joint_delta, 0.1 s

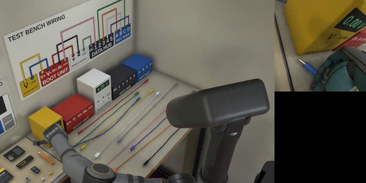R joints 133 -71 110 75 44 49 47, 621 12 -3, 1 7 -100, 55 -83 -5, 0, tips 16 33 89, 16 44 91, 6 37 57. Torso joints 501. Base. Camera -162 539 995, 48 -64 -61, -79 -61 2

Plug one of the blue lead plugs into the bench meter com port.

R500507494497496509499500t501515491i504486491m500500498 B500500500
